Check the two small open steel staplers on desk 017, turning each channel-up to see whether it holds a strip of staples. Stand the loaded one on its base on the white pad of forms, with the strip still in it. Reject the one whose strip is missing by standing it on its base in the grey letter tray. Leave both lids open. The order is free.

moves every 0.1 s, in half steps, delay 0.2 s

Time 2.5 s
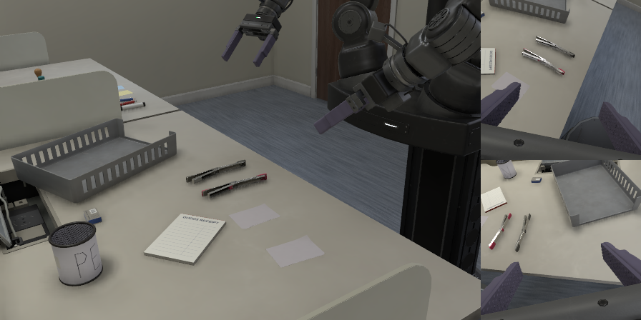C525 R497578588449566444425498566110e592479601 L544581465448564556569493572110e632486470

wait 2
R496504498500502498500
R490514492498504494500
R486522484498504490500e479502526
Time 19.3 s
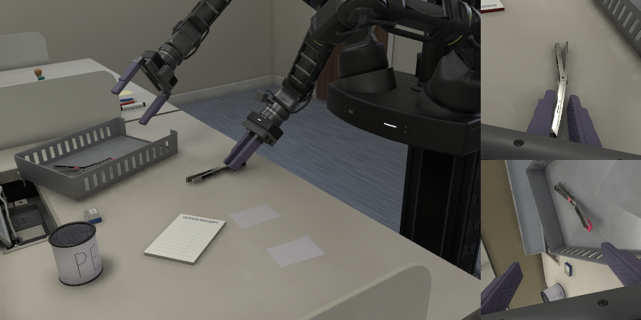C525 R425594539446556437537583542110e523509617 L488631522432564465454500589020e560528490

hold
hold
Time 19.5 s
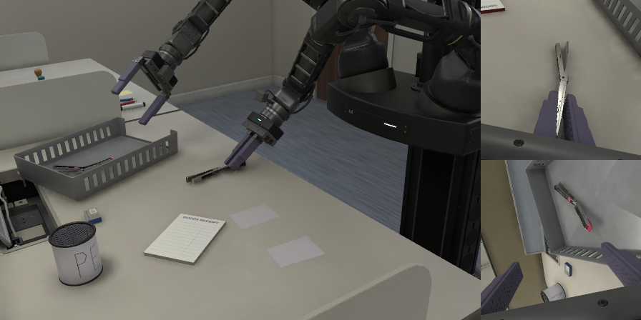C525 R425594539446556437537583542110e523509617 L488631522432564465454500589010e560528490

hold
hold
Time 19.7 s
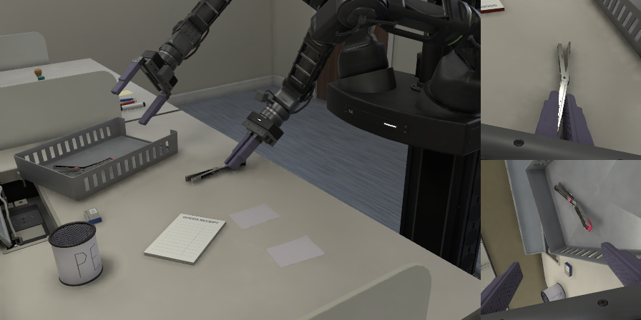C525 R425594539446556437537583542110e523509617 L488631522432564465454500589009e560528491

hold
L502498498
L502496498
L504496498
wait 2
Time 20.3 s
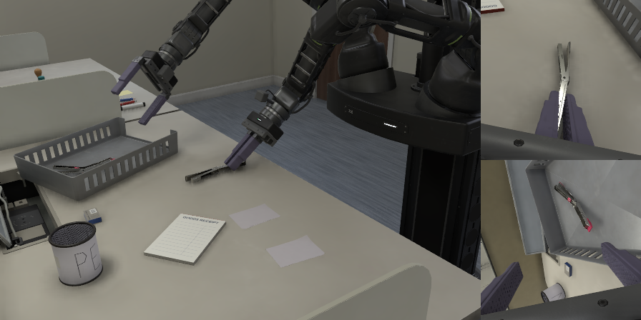C525 R425594539446556437537583542110e523509617 L488630522432564465454500589009e560528490

hold
L500478490496502498500
L500460478490504494500
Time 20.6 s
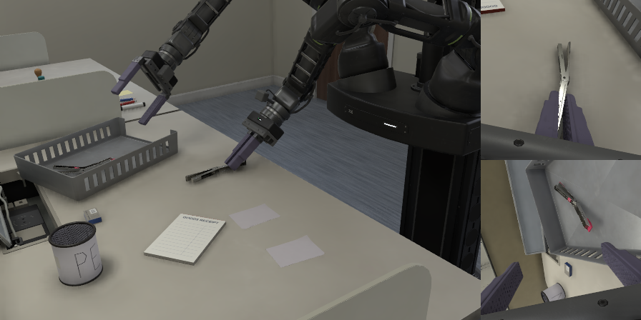C525 R425594539446556437537583542110e523509617 L488630522432564465454500589009e560528490

L503464460482506490500
L503478444474508487500
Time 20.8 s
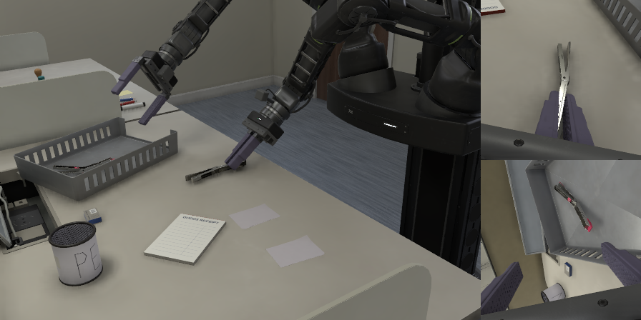C525 R425594539446556437537583542110e523509617 L488629521432564465455501589009e561527490

L503488440470510485500
L503490442470510485500
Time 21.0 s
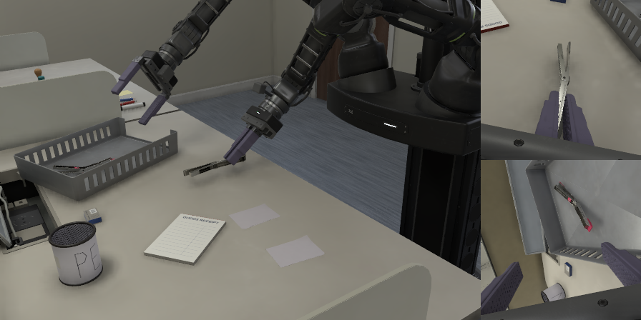C525 R425594539446556437537583542110e523509617 L488625517433564462457509590009e563523488

L503492442470510485500
L503494444472510485500
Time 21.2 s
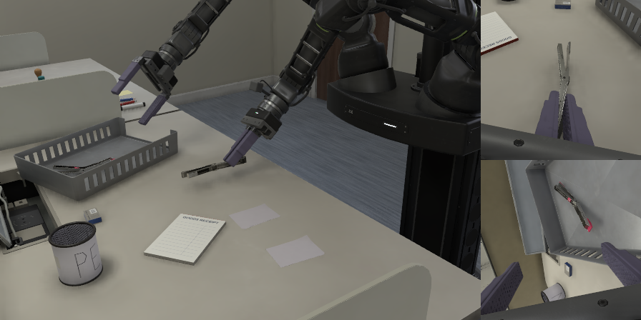C525 R425594539446556437537583542110e523509617 L488623510435564458462521590009e564521488

L503494446472510485500
L503494446470510485500
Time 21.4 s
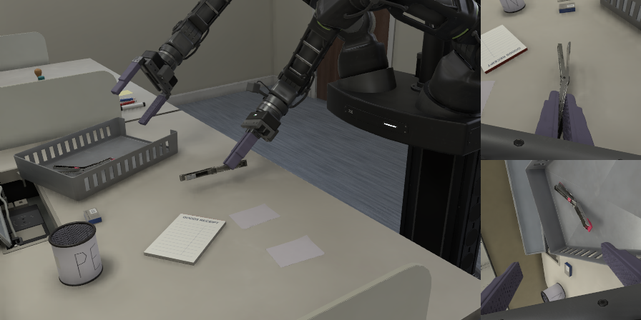C525 R425594539446556437537583542110e523509617 L488623504437562453467533588009e564520487

L501494446470510485500
L501494446472510483500
